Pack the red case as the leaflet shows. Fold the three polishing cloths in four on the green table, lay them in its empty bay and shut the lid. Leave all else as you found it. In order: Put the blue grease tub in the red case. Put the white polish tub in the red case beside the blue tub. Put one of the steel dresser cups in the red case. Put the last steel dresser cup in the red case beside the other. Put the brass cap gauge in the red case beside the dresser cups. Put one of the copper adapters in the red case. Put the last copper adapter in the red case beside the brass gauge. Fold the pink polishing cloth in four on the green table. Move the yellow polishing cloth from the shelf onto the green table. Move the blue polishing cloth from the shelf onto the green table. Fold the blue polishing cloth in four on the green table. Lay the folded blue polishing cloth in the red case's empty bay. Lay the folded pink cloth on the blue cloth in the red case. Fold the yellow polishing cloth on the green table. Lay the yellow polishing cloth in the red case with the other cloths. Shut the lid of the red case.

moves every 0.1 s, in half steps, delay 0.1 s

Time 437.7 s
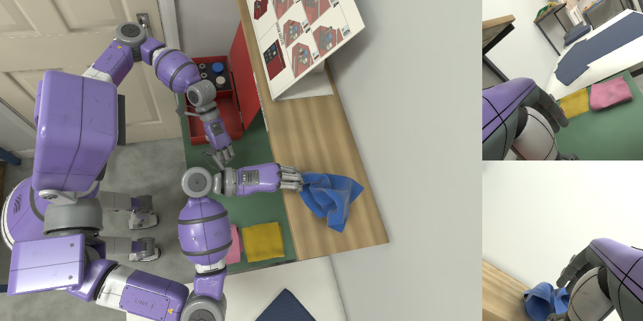C568 R547669303579562502562421502036t515521624i521572626m504572625r488573622e499684230 L505735344513597477453526584037t515479624i521428625m504427625r487427621e433695424

R511502503502500499500
R511502503e500496500
R511502501
R511500501
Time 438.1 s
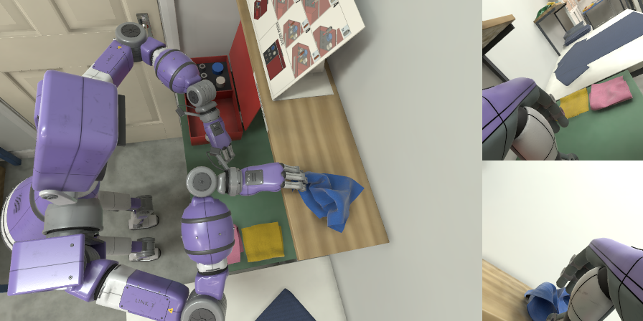C568 R549670303579562502562421501036t515521624i521572626m504572625r488573622e499684230 L505735344512597477453526584037t515479624i521428625m504427625r487427621e433696424

R511502501 L500500500
R511504503
R511504501
R511502501
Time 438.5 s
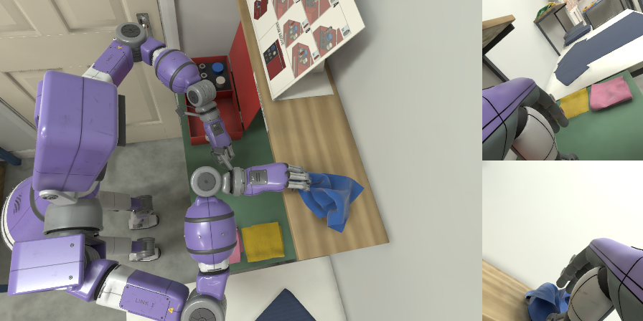C568 R552670304579562502562421501036t515521624i521572626m504572625r488573622e499685230 L505735344513597477453526584037t515479624i521428625m504427625r487427621e433696424

R512500499
R512500499
R512500499
R511502501
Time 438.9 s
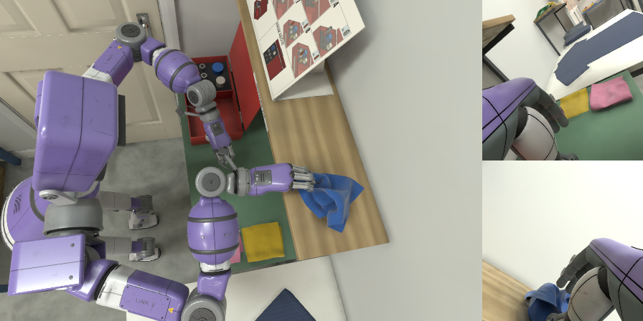C568 R554670304579562502562421501036t515521624i521572626m504572625r488573622e499685230 L505735344512597477453526584037t515479624i521428625m504427625r487427621e433696424

R511502501
R511500501
R510500499
R511500501
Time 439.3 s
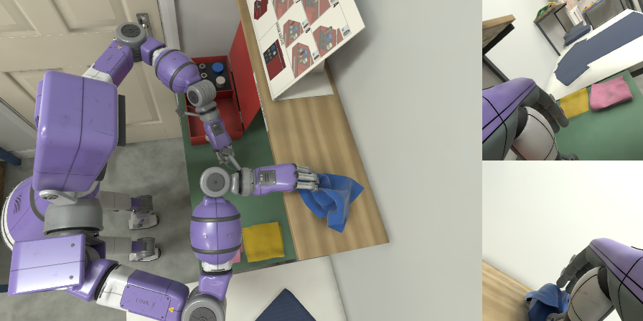C568 R556670304579562502562421501036t515521624i521572626m504572625r488573622e499685231 L505735344512597477453526584037t515479624i521428625m504427625r487427621e433696424

R513502501
R510502499
R508502500
R504500499
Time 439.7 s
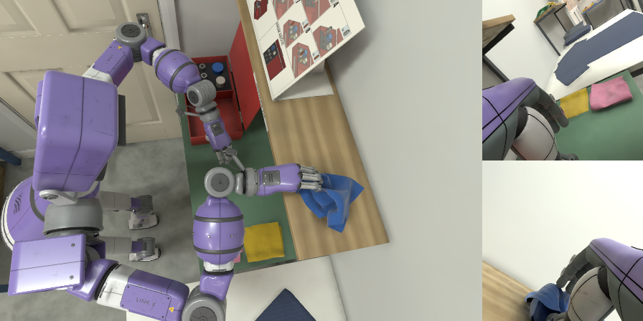C568 R559671304579562502562421501036t515521624i521572626m504572625r488573622e499686231 L505735344513597477453526584037t515479624i521428625m504427625r487427621e433696424

hold
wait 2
Rt500505500i500494500m500495500r500494500
hold
Ri500494500m500495500r500494499
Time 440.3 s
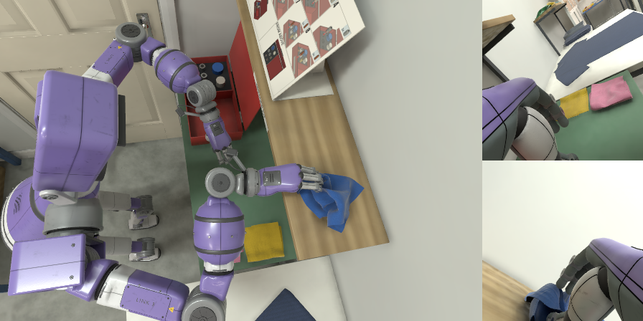C568 R559671304579562502562421501027t515526624i521567626m504568625r488567622e499686231 L505735344512597477453526584037t515479624i521428625m504427625r487427621e433696424

Rt500504500i500494500m500495500r500494499
Ri500494500m500495500r500494500
Rt500504500i500494500m500495500
Rt500504500i500494500m500495500r500495500
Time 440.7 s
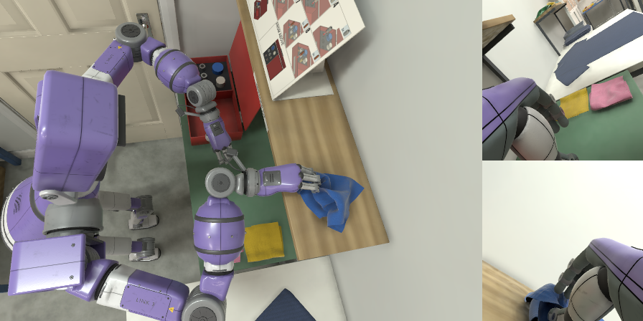C568 R559671304579562502562421501018t515529624i521561626m504563625r488561622e499686231 L505735344512597477453526584037t515479624i521428625m504427625r487427621e433696424

Rt500504500i500494500m500495500r500495500
Rt500504500i500493500m500495500r500495500
Rt500504500i500493499m500495500r500495500
Rt500504500i500493499m500495500r500495500
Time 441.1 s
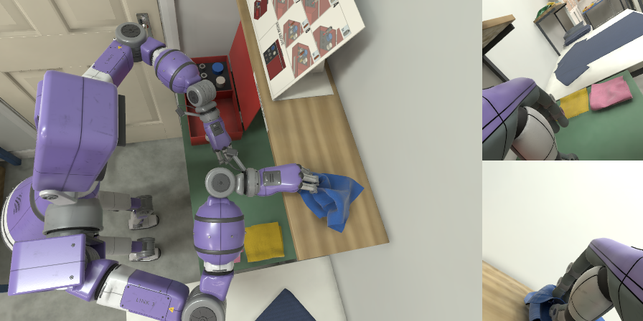C568 R559671304579562502562421501006t515534624i521553626m504556626r488555622e499686231 L505735344512597477453526584037t515479624i521428625m504427625r487427621e433696424

Rt500504500i500494499m500495500r500495500
Rt500505500m500494500r500495500
Rt500505500m500494500r500495500
Rt500507499m500495499
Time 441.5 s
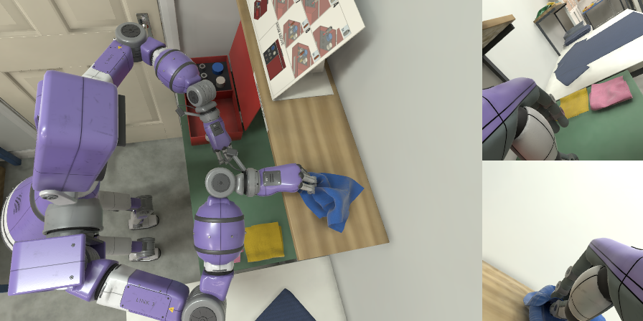C568 R559671304579562502562421501000t515536625i521550625m504549626r487548622e499686231 L505735344512597477453526584037t515479624i521428625m504427625r487427621e433696424

Rt500508499
Rt501518494i499491496m501495497
Rt503532486i498482492m501490495
Rt505542476i497474487m501487493
Rm501488493
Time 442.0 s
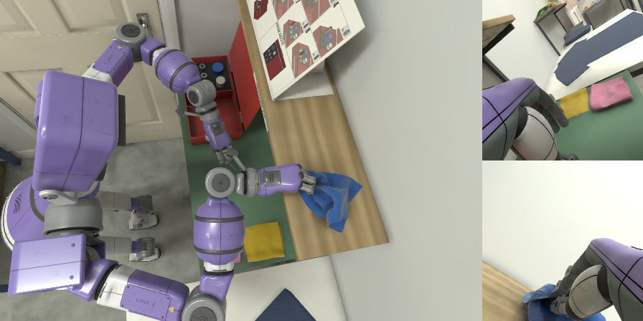C568 R559671304579562502562421501000t515541625i521550625m504546625r488547622e499686231 L505735344512597477453526584037t515479624i521428625m504427625r487427621e433696424

Rm502488493
R502502499
Ri497475487
R501504498
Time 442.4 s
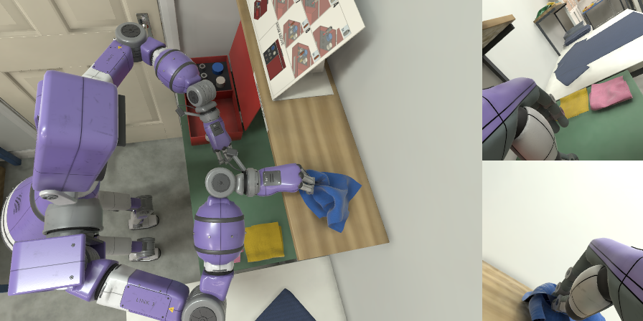C568 R559671304579562502562421501000t515541624i521549625m503546625r488547622e499686231 L505735344513597477453526584037t515479624i521428625m504427625r487427621e433696424

hold
R501502498
R501502498
R501504498
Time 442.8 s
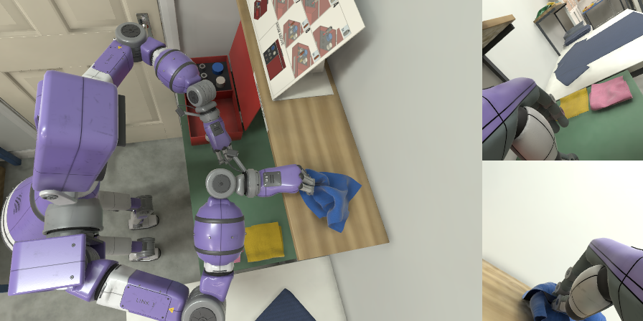C568 R559672303579562502562421501000t515541624i521549625m503546625r488547622e499686230 L505735344513597477453526584037t515479624i521428625m504427625r487427621e433696424

hold
hold
hold
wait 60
R496494501
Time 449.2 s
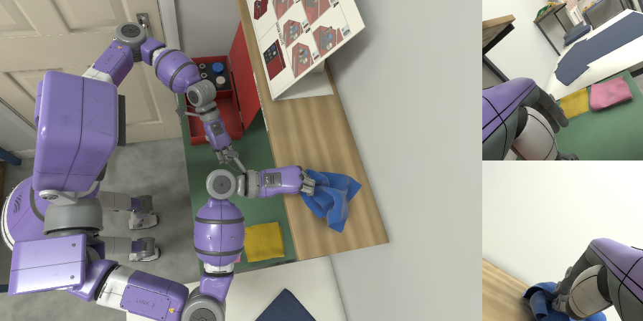C568 R559672303579562502562421501000t515542624i521550625m503546625r488547622e499687230 L505735344512597477453526584037t515479624i521428625m504427625r487427621e433696424

R490486501501498502500e499484498
R482472503499496502500
R478462502499496502500
R471460501499496504500
